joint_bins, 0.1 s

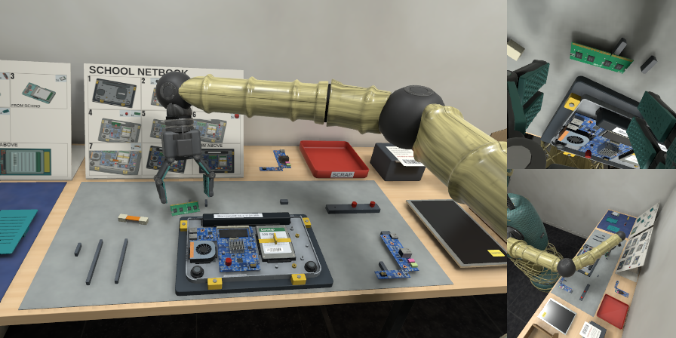R joints 93 15 83 72 -66 -98 58, 787 60 60, -39 0 -92, -2 -100 1, 92. Torso joints 543. Camera 135 186 540, 78 -35 -52, -36 -93 8

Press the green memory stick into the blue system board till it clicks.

127 128 127 128 127 130 128 208 128
